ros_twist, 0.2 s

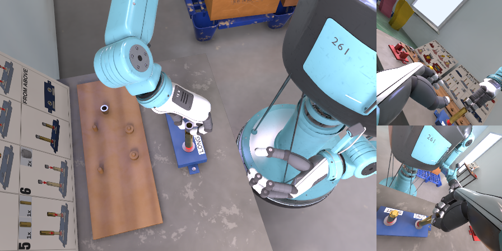R 508 -141 132, 0 -1 -100, -58 82 -1, 9, tips 15 34 124, 24 58 125, 6 58 125. L 459 9 122, 43 -91 0, -91 -43 0, 31, tips 15 -23 124, 21 -70 125, 4 -70 125. Base. Camera 722 67 720, -32 -32 -89, -74 68 3

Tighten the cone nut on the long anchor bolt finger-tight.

right_twist: {linear: {x: -0.004, y: -0.008, z: -0.001}, angular: {x: 0.00, y: 0.01, z: -2.19}}
right_gripper: {position: 0.000}
right_thumb: {thumb_x: 0.000, thumb_y: 0.000, thumb_z: 0.000}
right_index: {index_x: 0.000, index_y: 0.000, index_z: 0.000}
right_middle: {middle_x: 0.000, middle_y: 0.000, middle_z: 0.000}
left_twist: {linear: {x: 0.000, y: 0.000, z: 0.000}, angular: {x: 0.00, y: 0.00, z: 0.00}}
left_gripper: {position: 0.032}
left_thumb: {thumb_x: 0.000, thumb_y: 0.000, thumb_z: 0.000}
left_index: {index_x: 0.000, index_y: 0.000, index_z: 0.000}
left_middle: {middle_x: 0.000, middle_y: 0.000, middle_z: 0.000}
cmd_vel: {linear: {x: 0.000, y: 0.000}, angular: {z: 0.00}}
